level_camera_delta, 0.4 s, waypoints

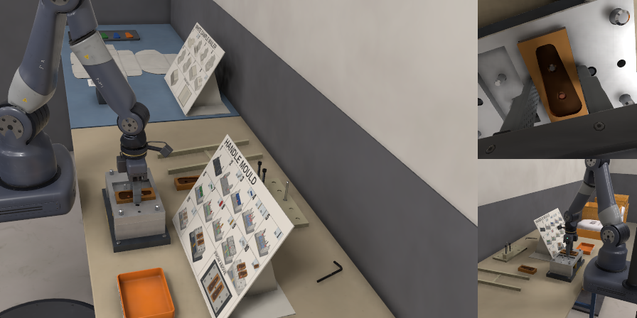R -222 794 1170, 0 100 0, 32 0 -95, 46. Base. Camera 899, 4 49 87, 100 -7 0

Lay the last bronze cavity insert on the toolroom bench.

R500492500500500500490 B500500500
